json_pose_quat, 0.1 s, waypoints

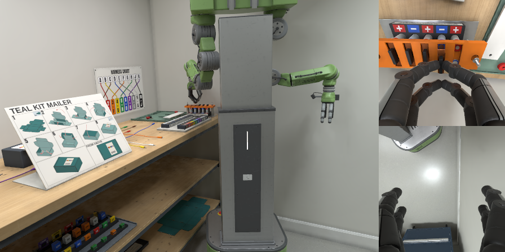R 40 -479 37, 0 0 -100, 89 -46 0, 126, tips 18 -74 147, 18 74 147, -18 74 147, -18 -74 147. L 472 270 118, 26 -9 -96, 33 94 0, 1, tips 18 6 147, 18 -10 147, -18 -6 145, -18 6 145. Base. Camera -1508 200 370, 97 6 -22, 5 -100 -5
{"right": {"position": [0.040, -0.479, 0.037], "rotation": [0.001, -0.856, -0.518, 0.000], "gripper": 0.126, "thumb": [0.018, -0.074, 0.147], "index": [0.018, 0.074, 0.147], "middle": [-0.018, 0.074, 0.147], "ring": [-0.018, -0.074, 0.147]}, "left": {"position": [0.472, 0.270, 0.118], "rotation": [0.137, 0.164, 0.977, -0.024], "gripper": 0.001, "thumb": [0.018, 0.006, 0.147], "index": [0.018, -0.010, 0.147], "middle": [-0.018, -0.006, 0.145], "ring": [-0.018, 0.006, 0.145]}, "base": [0.000, 0.000, 0.000]}

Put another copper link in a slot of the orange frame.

{"right": {"position": [0.039, -0.479, 0.037]}, "left": {"position": [0.473, 0.270, 0.119], "rotation": [0.136, 0.163, 0.977, -0.023], "gripper": 0.000, "thumb": [0.018, -0.004, 0.142], "index": [0.018, 0.007, 0.139], "middle": [-0.018, 0.007, 0.139], "ring": [-0.018, -0.007, 0.140]}}
